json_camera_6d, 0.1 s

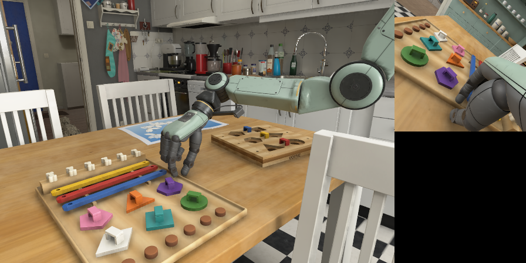R -47 103 711, -13 98 17, -76 1 -65, 4, tips 19 39 149, 21 73 150, 8 53 90, -13 48 79. Camera 321, -2 -96 -28
{"arm": {"position": [-0.047, 0.103, 0.711], "rotation": [0.636, 0.212, -0.742, -0.761, 0.013, -0.649], "gripper": 0.004, "thumb": [0.019, 0.039, 0.149], "index": [0.021, 0.073, 0.150], "middle": [0.008, 0.053, 0.090], "ring": [-0.013, 0.048, 0.079]}}

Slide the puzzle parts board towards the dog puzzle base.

{"arm": {"position": [-0.022, 0.099, 0.734], "rotation": [0.637, 0.207, -0.743, -0.762, 0.020, -0.648], "gripper": 0.007, "thumb": [0.019, 0.035, 0.150], "index": [0.021, 0.070, 0.150], "middle": [0.008, 0.052, 0.090], "ring": [-0.013, 0.048, 0.079]}}
